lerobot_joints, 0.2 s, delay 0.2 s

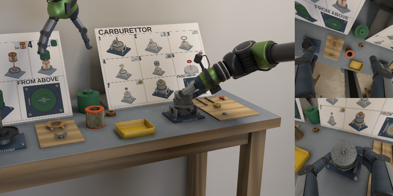R joints -4 -9 85 65 -52 30, 537 -94 72, 77 16 -62, 21 -98 0, 52, tips 0 -35 145, 12 35 146, -12 35 146. L joints 6 43 54 40 -98 88, 716 221 239, 4 0 -100, 0 -100 0, 126, tips 0 75 145, 12 -74 147, -12 -74 147. Torso joints 826. Base. Camera -308 627 423, 79 -54 -31, -57 -82 -1
{"right_j1.pos": -4.1, "right_j2.pos": -9.5, "right_j3.pos": 85.2, "right_j4.pos": 65.0, "right_j5.pos": -52.4, "right_j6.pos": 30.0, "right_grip.pos": 41, "right_thumb_x.pos": 0.0, "right_thumb_y.pos": -34.6, "right_thumb_z.pos": 145.2, "right_index_x.pos": 11.5, "right_index_y.pos": 34.5, "right_index_z.pos": 146.4, "right_middle_x.pos": -11.5, "right_middle_y.pos": 34.8, "right_middle_z.pos": 146.2, "left_j1.pos": 6.4, "left_j2.pos": 43.0, "left_j3.pos": 53.9, "left_j4.pos": 40.4, "left_j5.pos": -97.6, "left_j6.pos": 88.0, "left_grip.pos": 100, "left_thumb_x.pos": 0.0, "left_thumb_y.pos": 75.2, "left_thumb_z.pos": 145.4, "left_index_x.pos": 11.5, "left_index_y.pos": -74.1, "left_index_z.pos": 146.5, "left_middle_x.pos": -11.5, "left_middle_y.pos": -74.1, "left_middle_z.pos": 146.5, "t1.pos": 826.1, "forward.pos": 0.0, "left.pos": 0.0, "turn_left.pos": 0.0}

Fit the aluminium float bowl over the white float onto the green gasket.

{"right_j1.pos": -4.0, "right_j2.pos": -9.4, "right_j3.pos": 85.1, "right_j4.pos": 65.1, "right_j5.pos": -52.5, "right_j6.pos": 30.1, "right_grip.pos": 50, "right_thumb_x.pos": 0.0, "right_thumb_y.pos": -40.5, "right_thumb_z.pos": 145.3, "right_index_x.pos": 11.5, "right_index_y.pos": 40.3, "right_index_z.pos": 146.7, "right_middle_x.pos": -11.5, "right_middle_y.pos": 40.6, "right_middle_z.pos": 146.4, "left_j1.pos": 6.4, "left_j2.pos": 42.9, "left_j3.pos": 54.1, "left_j4.pos": 40.4, "left_j5.pos": -97.6, "left_j6.pos": 88.1, "left_grip.pos": 100, "left_thumb_x.pos": 0.0, "left_thumb_y.pos": 75.2, "left_thumb_z.pos": 145.4, "left_index_x.pos": 11.5, "left_index_y.pos": -74.1, "left_index_z.pos": 146.5, "left_middle_x.pos": -11.5, "left_middle_y.pos": -74.1, "left_middle_z.pos": 146.5, "t1.pos": 826.1, "forward.pos": 0.0, "left.pos": -0.1, "turn_left.pos": 0.0}
